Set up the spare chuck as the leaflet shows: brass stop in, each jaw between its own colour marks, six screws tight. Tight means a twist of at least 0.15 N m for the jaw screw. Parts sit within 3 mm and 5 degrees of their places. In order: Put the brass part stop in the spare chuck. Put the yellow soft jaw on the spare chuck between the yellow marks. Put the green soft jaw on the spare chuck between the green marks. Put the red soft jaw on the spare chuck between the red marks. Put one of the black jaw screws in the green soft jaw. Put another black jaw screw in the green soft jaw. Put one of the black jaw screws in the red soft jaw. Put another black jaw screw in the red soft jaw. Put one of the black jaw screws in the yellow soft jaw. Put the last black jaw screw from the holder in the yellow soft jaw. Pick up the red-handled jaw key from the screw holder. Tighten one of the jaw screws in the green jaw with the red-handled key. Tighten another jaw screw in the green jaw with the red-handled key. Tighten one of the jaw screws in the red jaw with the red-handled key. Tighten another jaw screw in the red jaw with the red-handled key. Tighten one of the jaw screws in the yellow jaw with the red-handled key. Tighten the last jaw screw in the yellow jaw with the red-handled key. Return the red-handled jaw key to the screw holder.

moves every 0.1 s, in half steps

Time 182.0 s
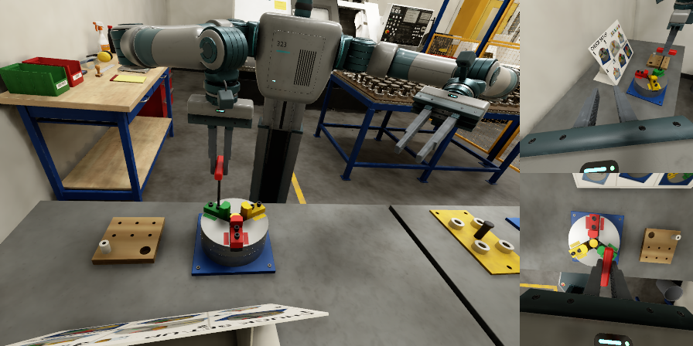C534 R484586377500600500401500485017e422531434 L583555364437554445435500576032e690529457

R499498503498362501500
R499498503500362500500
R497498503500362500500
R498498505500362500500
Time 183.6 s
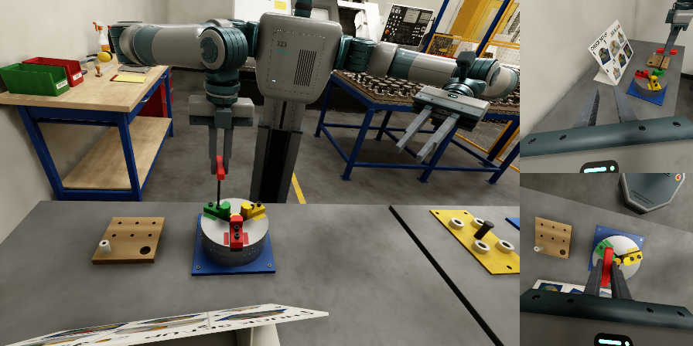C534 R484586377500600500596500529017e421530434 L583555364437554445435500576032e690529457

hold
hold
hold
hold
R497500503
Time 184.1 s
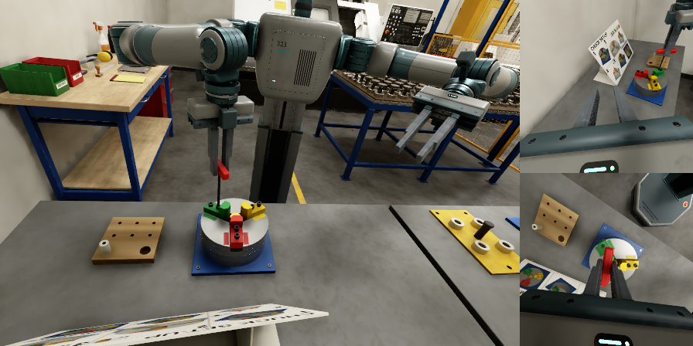C534 R484586377500600500588500548017e421530434 L583555364437554445435500576032e690529457

R497504503
R499508503
R499512503500506500500
R499508503500544500500e502500499
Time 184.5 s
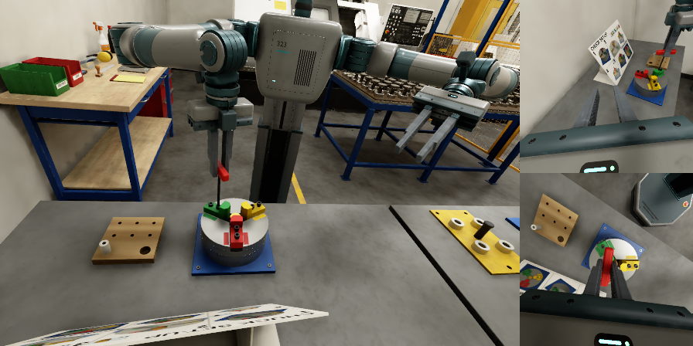C534 R484587377500600500588500547017e421531434 L583555364437554445435500576032e690529457

R499504503500588500500
R499498503500622500500
R499498503500634500500
R497498503500638500500
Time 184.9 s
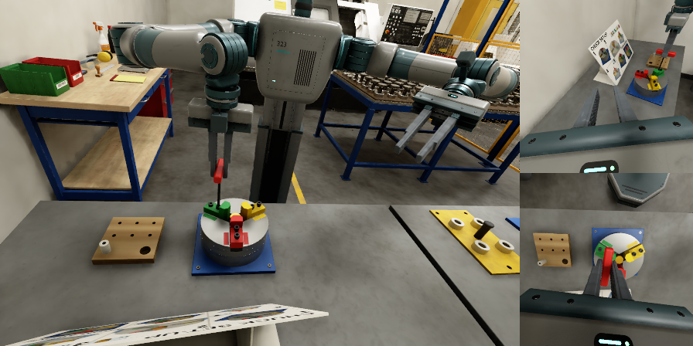C534 R484588377500600500600500499017e421531434 L583555364437554445435500576032e690529457

R497498503500638500500
R497498503500638500500
R499498503500636500500
R499498503500638500500
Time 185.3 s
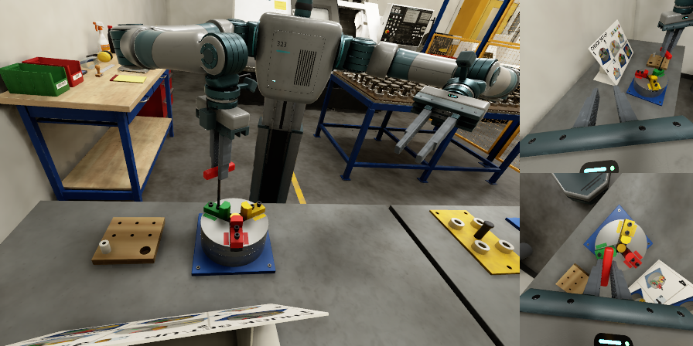C534 R484588377500600500559500419017e421532434 L583555364437554445435500576032e690529457

R499498503500638500500
R499498503500638500500
R497498503500638500500
R497498503500638500500
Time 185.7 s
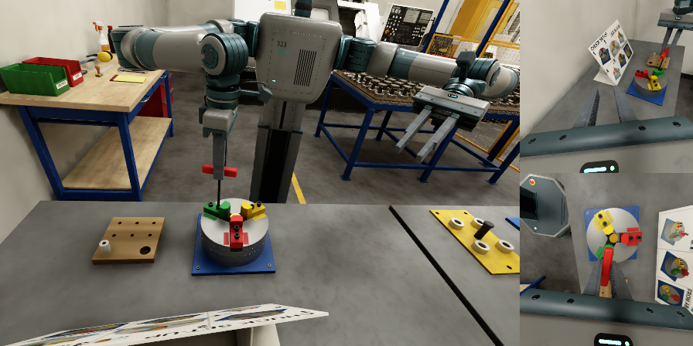C534 R484588377500600500481500402017e422532434 L583555364437554445435500576032e690529457

R497498503500638500500
R497498503500638500500
R497498503500638500500e502500499
R497498503500638500500
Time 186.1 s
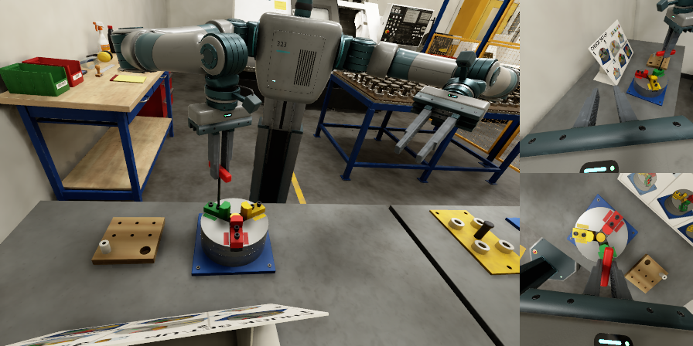C534 R484588377500600500415500447017e422533434 L583555364437554445435500576032e690529457

R497498503500638500500
R499498503500638500500
R499498503500638500500
R497498503501636502500
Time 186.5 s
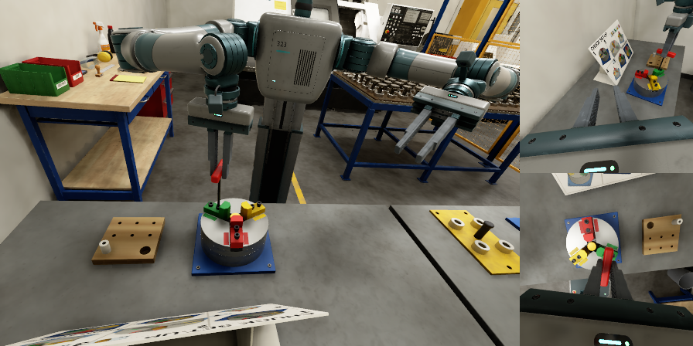C534 R484588377500600500404500526017e422534434 L583555364437554445435500576032e690529457

R496498502500636500500
R496498502500638500500
R497498503500638500500
R497498503500638500500
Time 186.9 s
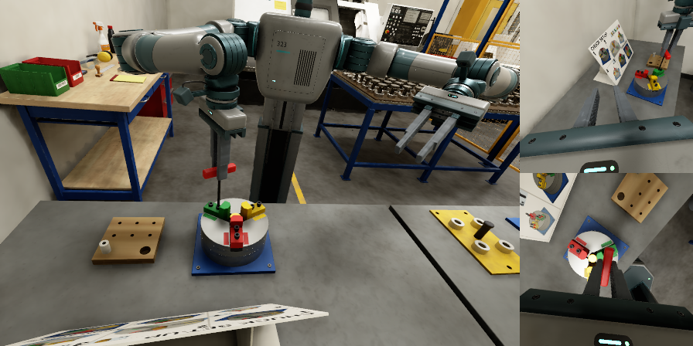C534 R484588377500600500454500589017e422535434 L583555364437554445435500576032e690529457

R497498503500630500500
R497490503500592500500
R497482503500542500500
R499480503501470502500
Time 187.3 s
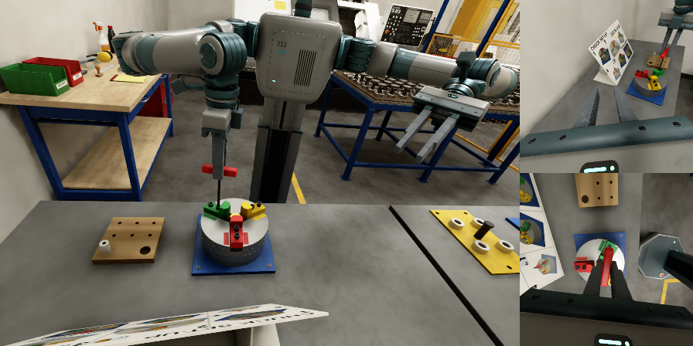C534 R484588377500600500511500599017e422535434 L583555364437554445435500576032e690529457

R499486503501414502500
R499496503500378500500
R498498501499366498500
R498498501499364498500
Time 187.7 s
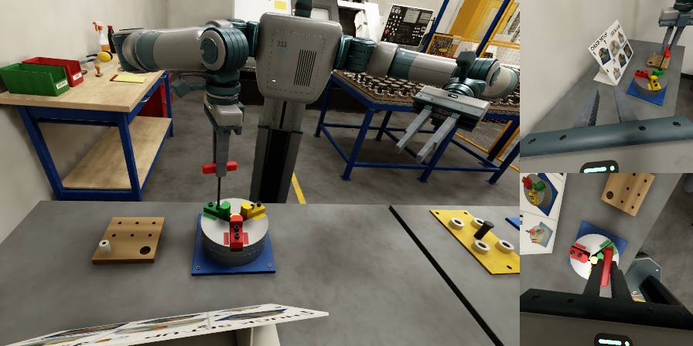C534 R484586377500600500453500588017e422534433 L583555364437554445435500576032e690529457

R499498503499364498500
R499498503500364500500
R499498503498362501500
R499498503497362499500
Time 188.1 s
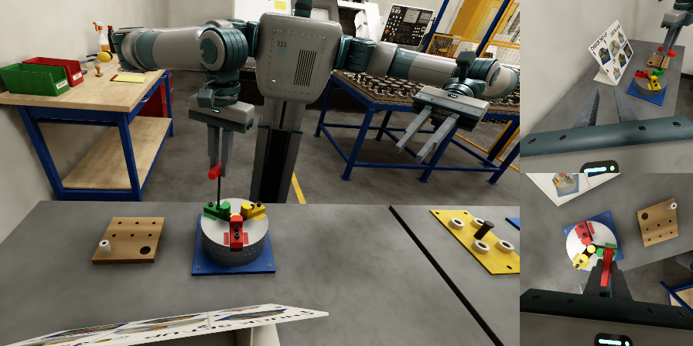C534 R484586377500600500404500526017e422533433 L582555364437554445435500576032e690529457

R499498503499362498500
R497498503500362500500
R497498503500362500500
R500498504500362500500
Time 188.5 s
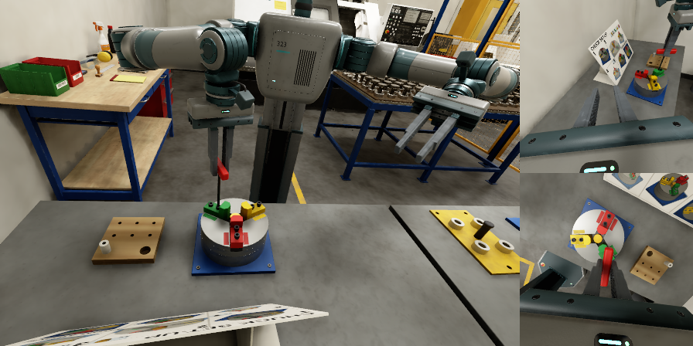C534 R484586377500600500415500447017e422532434 L582555364437554445435500576032e690529457

R500498504500362500500
R500498504500362500500
R499498503500362500500
R497498503500362500500
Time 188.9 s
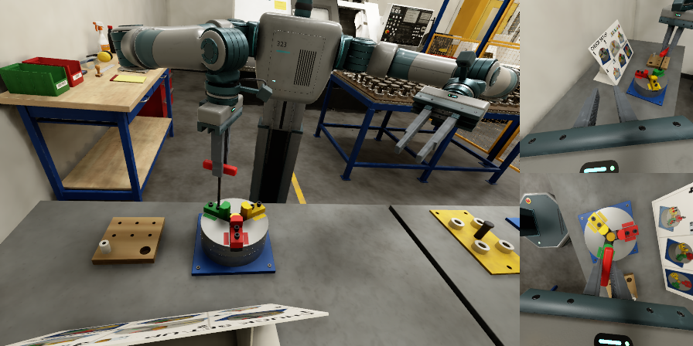C534 R484586377500600500482500402017e422532434 L583555364437554445435500576032e690529457

R497498503500362500500
R497498503500362500500
R497498503500362500500
R499498503500362500500
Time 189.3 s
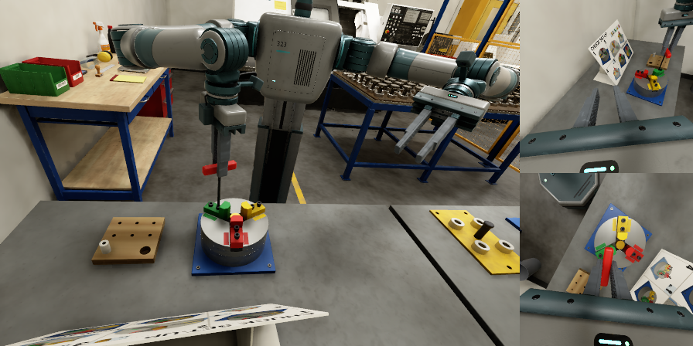C534 R484586377500600500560500420017e422531434 L583555364437554445435500576032e690529457

R499498503500362500500
R499498503500362500500
R496498502500362500500
R496498502500362500500e500490500
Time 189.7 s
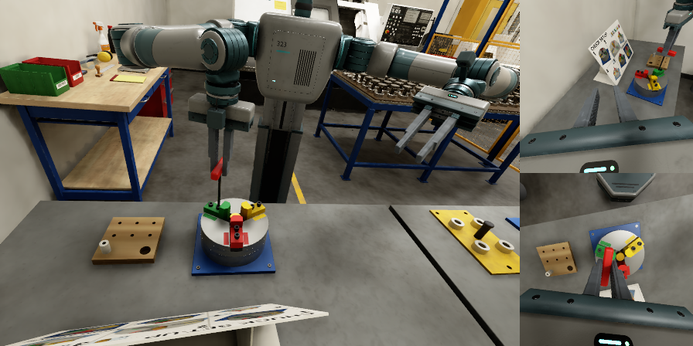C534 R484586377500600500599500489017e422531434 L583555364437554445435500576032e690529457

R496498502500370500500
R497498503500408500500
hold
hold
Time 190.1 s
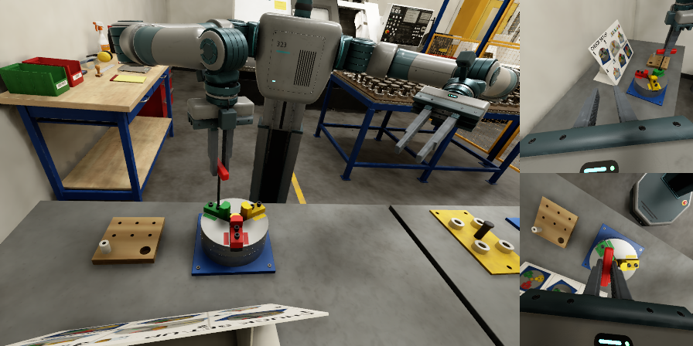C534 R484586377500600500588500547017e422530434 L583555364437554445435500576032e690529457

hold
R499498503499498498500
hold
hold
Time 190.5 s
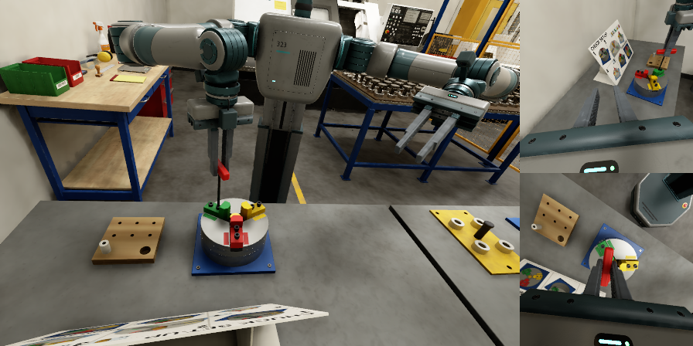C534 R484586377500600500587500549017e421530434 L583555364437554445435500576032e690529457

R499500503
R499502503
R499508503
R499510503499508503500
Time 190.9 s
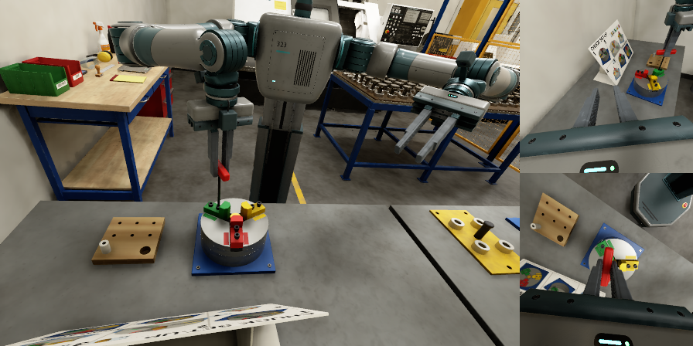C534 R484587377501600500587500549017e421530434 L583555364437554445435500576032e690529457

R497510503501548502500
R499504503500590500500
R497500503500622500500
R497500503500634500500
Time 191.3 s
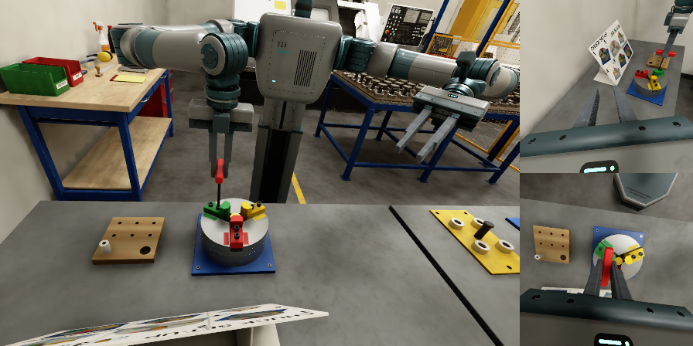C534 R484588377500600500600500509017e421531434 L583555364437554445435500576032e690529457

R499500503500638500500
R499500503500640500500
R499500503500640500500
R499500503500638500500
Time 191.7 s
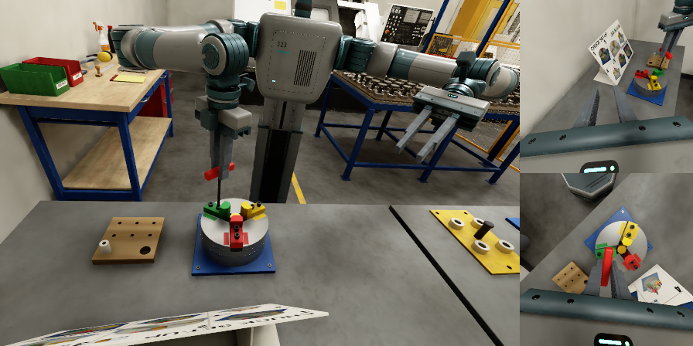C534 R484588377500600500574500432017e422532434 L583555364437554445435500576032e690529457

R497500503499638498500
R496500502499638498500
R496500502499638498500
R498500501500638500500
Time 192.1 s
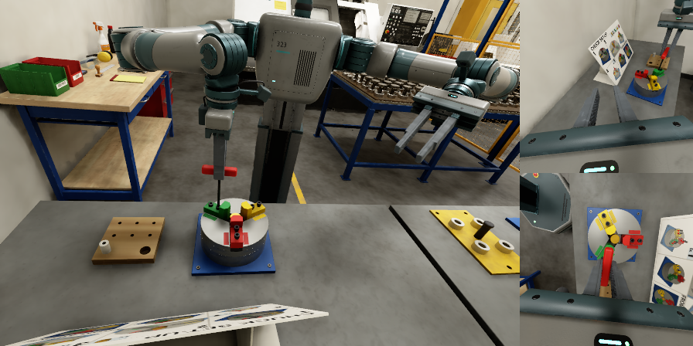C534 R484588377500600500490500400017e422533434 L583555364437554445435500576032e690529457

R499500503500640500500
R499500503500640500500
R497500503500638500500
R496500502500638500500
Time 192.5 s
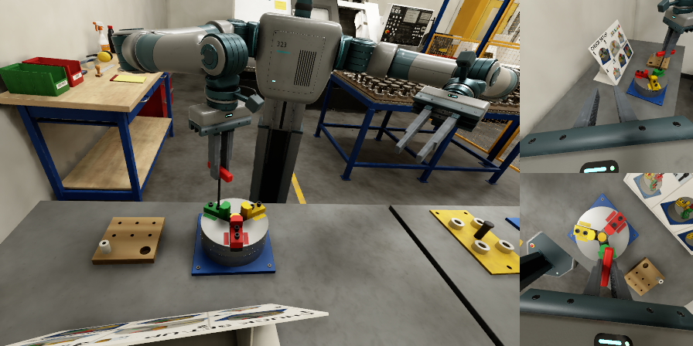C534 R484588377500600500420500440017e422534434 L583555364437554445435500576032e690529457

R497500503500638500500
R499500503500640500500
R499500503500638500500
R497500503500638500500
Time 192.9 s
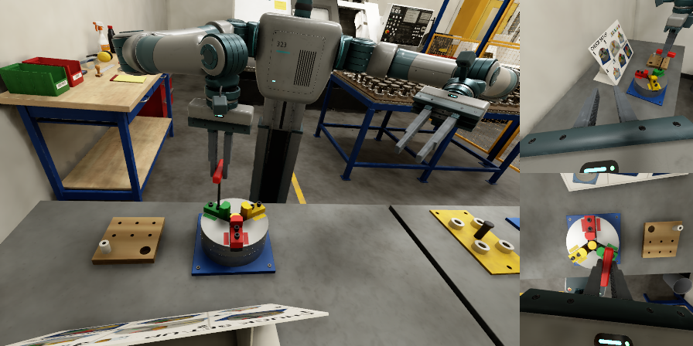C534 R484589377500600500400500508017e422535434 L583555364437554445435500576032e690529457

R497500503500638500500
R497500503500640500500e502500499
R497500503500640500500
R497500503500638500500
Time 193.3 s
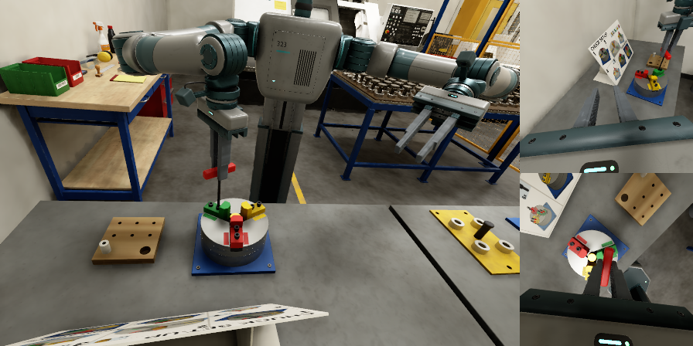C534 R484589377500600500447500585017e422535434 L583555364437554445435500576032e690529457

R497500503500638500500
R497500503500630500500
R498500501500594500500
hold
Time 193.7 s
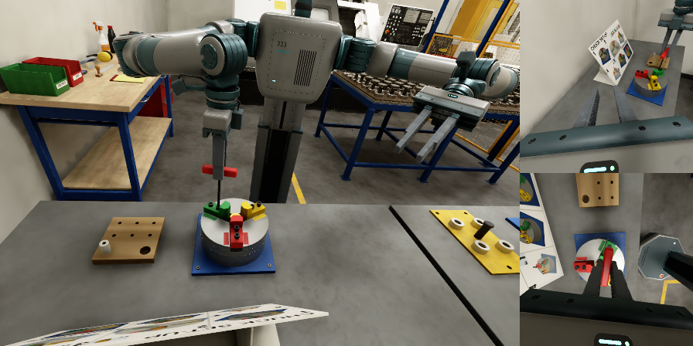C534 R484589377500600500508500600017e422537434 L583555364437554445435500576032e690529457

hold
R497500503500506500500
hold
hold
